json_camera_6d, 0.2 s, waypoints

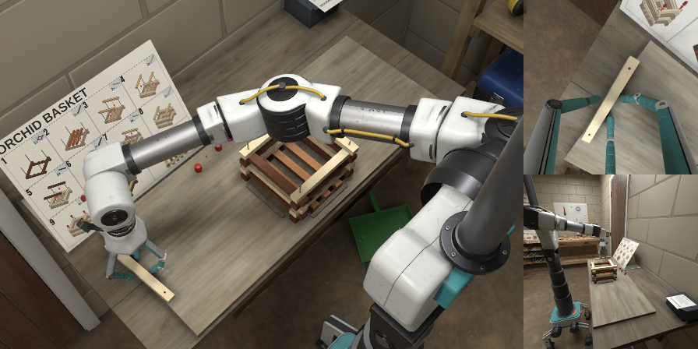R -264 200 1318, 1 53 85, 65 -65 39, 42, tips 0 -28 200, 24 13 200, -24 13 199. Base. Camera 1264, -1 -52 -85
{"arm": {"position": [-0.264, 0.200, 1.318], "rotation": [-0.763, -0.544, 0.349, 0.646, -0.654, 0.393], "gripper": 0.042, "thumb": [0.000, -0.028, 0.200], "index": [0.024, 0.013, 0.200], "middle": [-0.024, 0.013, 0.199]}, "base": [0.000, 0.000, 0.000]}

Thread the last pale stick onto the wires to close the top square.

{"arm": {"position": [-0.263, 0.203, 1.322], "rotation": [-0.763, -0.544, 0.348, 0.646, -0.654, 0.393], "gripper": 0.014, "thumb": [0.000, -0.015, 0.198], "index": [0.018, 0.010, 0.200], "middle": [-0.018, 0.010, 0.199]}, "base": [0.000, 0.001, 0.000]}
